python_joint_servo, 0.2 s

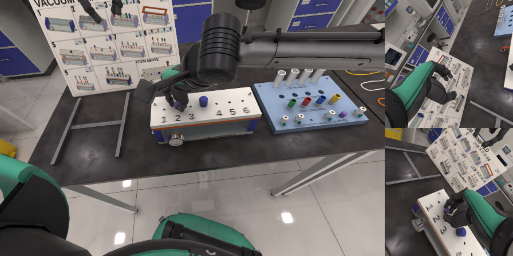R joints 104 16 -92 113 62 -60 53, 404 154 929, 3 5 -100, 61 79 6, 9, tips 15 36 124, 25 65 126, 5 57 123, -10 43 56, -22 41 51. L joints 138 80 -103 104 99 -75 5, 507 351 1087, 0 0 -100, -94 34 0, 36, tips 15 -21 124, 24 -72 125, 7 -73 125, -10 -40 66, -22 -39 59. Torso joints 197. Base. Head 17 46. Camera 153 24 1231, 52 21 -83, 29 -96 -5
right.servo_j([1.822, 0.287, -1.605, 1.965, 1.083, -1.051, 0.926])
right.gripper.move(0.009)
right.move_thumb(0.015, 0.036, 0.124)
right.move_index(0.025, 0.065, 0.126)
right.move_middle(0.005, 0.057, 0.123)
right.move_ring(-0.010, 0.043, 0.056)
right.move_little(-0.022, 0.041, 0.051)
left.servo_j([2.410, 1.402, -1.792, 1.813, 1.730, -1.308, 0.088])
left.gripper.move(0.036)
left.move_thumb(0.015, -0.021, 0.124)
left.move_index(0.024, -0.072, 0.125)
left.move_middle(0.007, -0.073, 0.125)
left.move_ring(-0.010, -0.040, 0.066)
left.move_little(-0.022, -0.039, 0.059)
torso.move(0.197)
base.move(0.000, 0.000, 0.000)
head.move(0.300, 0.800)

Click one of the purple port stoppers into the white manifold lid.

right.gripper.move(0.024)
right.move_thumb(0.015, 0.029, 0.124)
right.move_index(0.024, 0.068, 0.125)
right.move_middle(0.006, 0.069, 0.125)
right.move_ring(-0.010, 0.041, 0.062)
right.move_little(-0.022, 0.041, 0.055)
left.move_little(-0.021, -0.040, 0.059)
